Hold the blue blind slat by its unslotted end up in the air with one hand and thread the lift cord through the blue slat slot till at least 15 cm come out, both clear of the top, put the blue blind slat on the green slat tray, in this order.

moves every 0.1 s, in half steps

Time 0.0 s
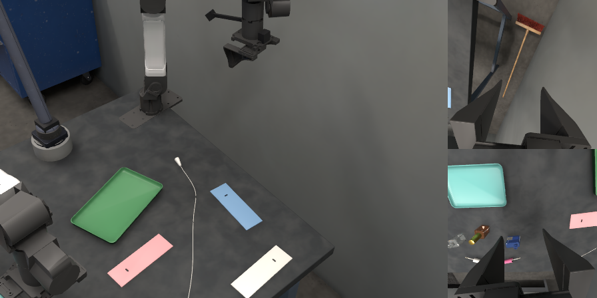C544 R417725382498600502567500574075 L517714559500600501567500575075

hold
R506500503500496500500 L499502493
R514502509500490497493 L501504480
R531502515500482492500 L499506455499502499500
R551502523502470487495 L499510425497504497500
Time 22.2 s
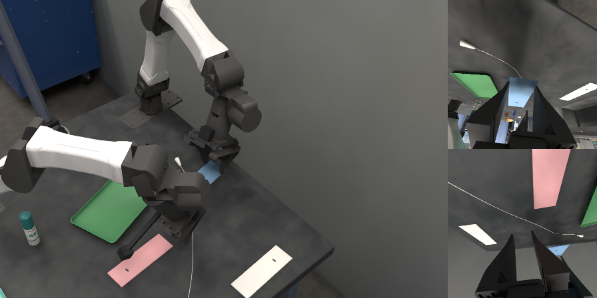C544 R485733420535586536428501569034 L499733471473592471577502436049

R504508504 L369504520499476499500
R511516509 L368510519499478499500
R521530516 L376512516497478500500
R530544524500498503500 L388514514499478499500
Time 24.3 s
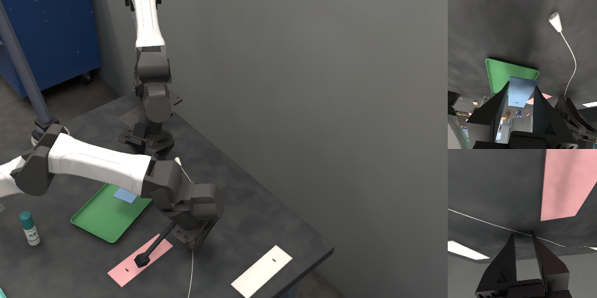C544 R491749427534587537427500568034 L464736476481592465589501455049

hold
hold
R504516504500500500466
hold
hold
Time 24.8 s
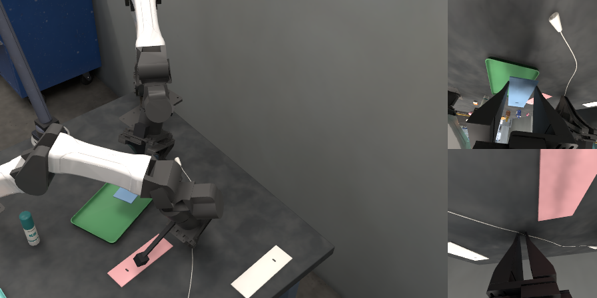C544 R491749428533587537427499569012 L464736476481592465589501455049

hold
R503516497
R503510497
R503500500
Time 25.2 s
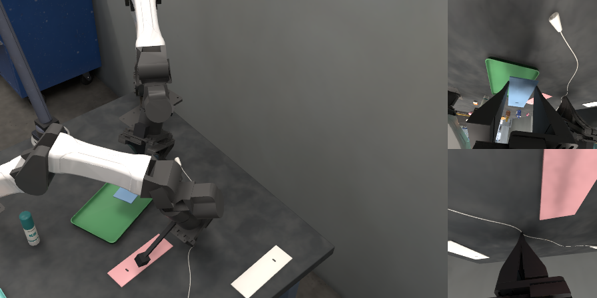C544 R492749428535586537427499569000 L464736476481592465589501455049

R500482503499502499500
R496462504499504499500
R491434505502508496500
R487406509502512493500
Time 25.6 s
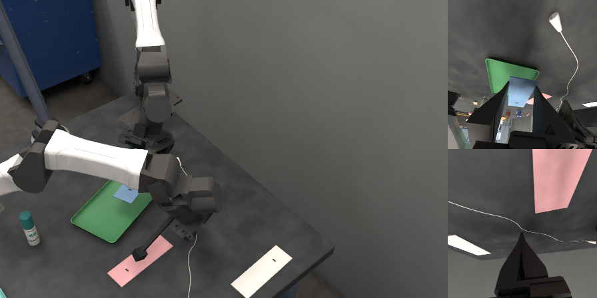C544 R491743428536586537429499571000 L464736476481592465589501455049

R487388515503516489500
R484380521503518486500
R478380526505522485500
R473382527506526483500
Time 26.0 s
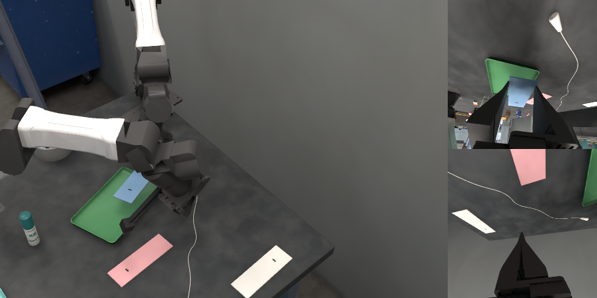C544 R488723432547582534438503578000 L464736476481592465589501455049

R469384526508528485500
R468386524509528483500
R465386527508528482500
R462386532508528482500
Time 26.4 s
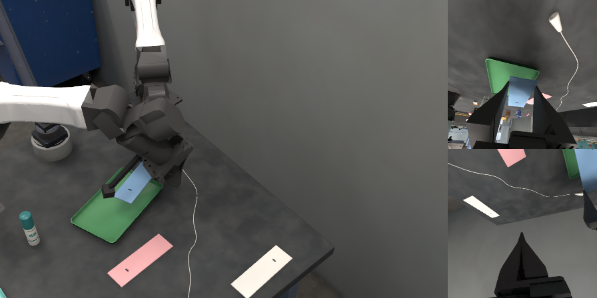C544 R482704436560575529452504588000 L464736476481592465589501455049

R463384534508528482500
R468386533508528482500
R470390533508528482500
R470394536508528482500
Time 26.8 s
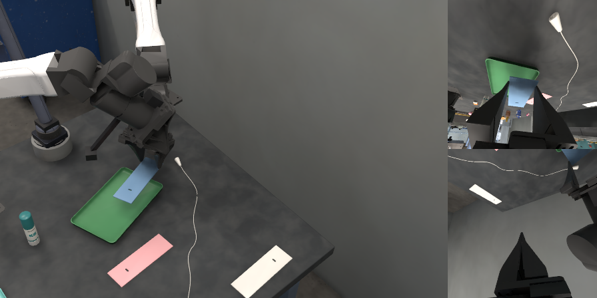C544 R477686442571567521468504595000 L464736476481592465589501455049

R470404533508528482500 L503496497
R469414529508528482500 L509492495
R471426524508526482500 L525478485
R474434522506522483500 L546464476496502498500
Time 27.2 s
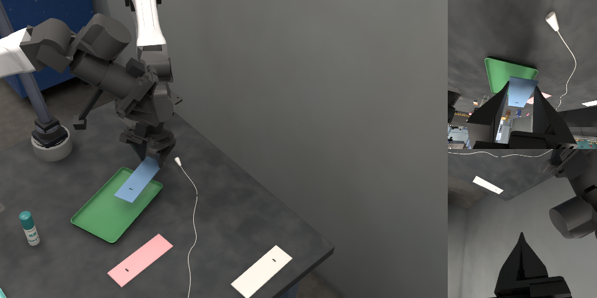C544 R472672447580559512483502599000 L467735475481592465589501454049

R477442516506520486500 L562454467
R481448512503516489500 L564454466
R487456509503514492500 L552460471497502500500
R488464508503510492500 L540470479
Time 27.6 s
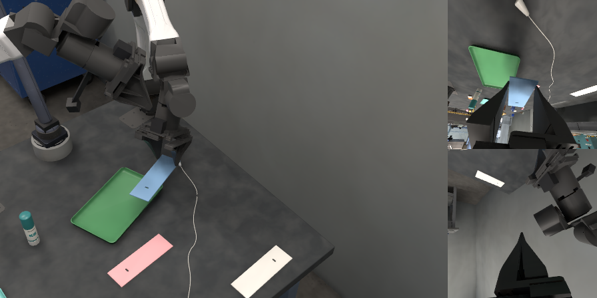C544 R470665449583555506492501600000 L476728470482591463589499454049

L525482488
hold
hold
L502496496
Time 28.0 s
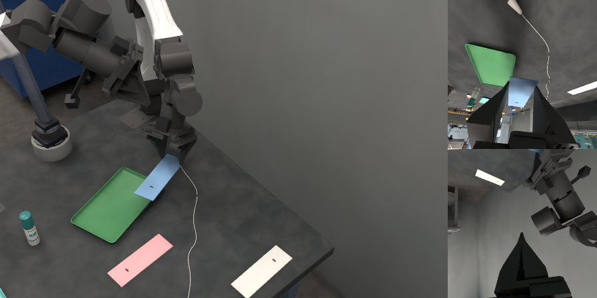C544 R469664449584554505494500600000 L478726469482591463589499454049

R497492500
R500504497500498500500 L494502500
R506520495498494504510 L486510505
R512552486495486510508 L470522517
